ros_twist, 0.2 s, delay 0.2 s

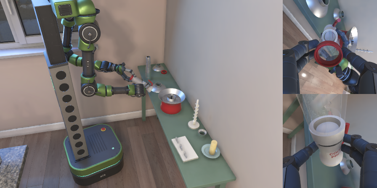R 490 -132 810, 77 59 -23, 47 -28 84, 39, tips 0 -29 145, 12 28 146, -12 27 146. L 404 -60 885, 67 -48 -56, 26 -56 79, 41, tips 0 29 145, 12 -29 147, -12 -30 147. Base. Camera -201 -1447 1806, 36 73 -58, 89 -45 -1

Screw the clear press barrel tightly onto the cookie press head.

right_twist: {linear: {x: 0.000, y: 0.000, z: 0.000}, angular: {x: 0.00, y: 0.00, z: 0.00}}
right_gripper: {position: 0.024}
right_thumb: {thumb_x: 0.000, thumb_y: 0.000, thumb_z: 0.000}
right_index: {index_x: 0.000, index_y: 0.000, index_z: 0.000}
right_middle: {middle_x: 0.000, middle_y: 0.000, middle_z: 0.000}
left_twist: {linear: {x: 0.000, y: 0.000, z: 0.000}, angular: {x: 0.57, y: -0.41, z: -0.46}}
left_gripper: {position: 0.025}
left_thumb: {thumb_x: 0.000, thumb_y: 0.000, thumb_z: 0.000}
left_index: {index_x: 0.000, index_y: 0.005, index_z: 0.000}
left_middle: {middle_x: 0.000, middle_y: 0.000, middle_z: 0.000}
cmd_vel: {linear: {x: 0.000, y: 0.000}, angular: {z: 0.00}}
